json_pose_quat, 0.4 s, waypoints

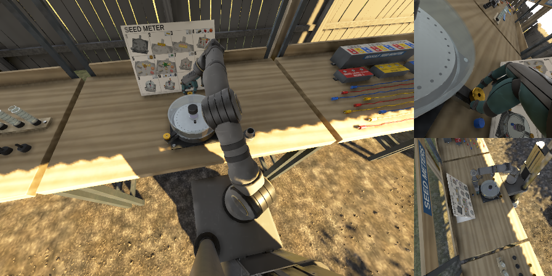R 555 135 63, 1 3 -100, 14 99 3, 11, tips 11 22 104, 17 55 105, 6 37 57. Base. Head -10 58. Camera 8 147 520, 52 -9 -85, -17 -98 0
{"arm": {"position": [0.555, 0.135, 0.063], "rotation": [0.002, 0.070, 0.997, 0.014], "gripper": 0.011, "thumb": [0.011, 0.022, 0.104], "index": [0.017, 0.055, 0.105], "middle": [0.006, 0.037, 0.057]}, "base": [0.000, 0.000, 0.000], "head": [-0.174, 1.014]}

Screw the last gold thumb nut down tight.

{"arm": {"position": [0.554, 0.136, 0.063], "rotation": [0.005, 0.516, 0.857, 0.010], "gripper": 0.000, "thumb": [0.019, 0.057, 0.087], "index": [0.019, 0.021, 0.087], "middle": [0.006, 0.037, 0.054]}}
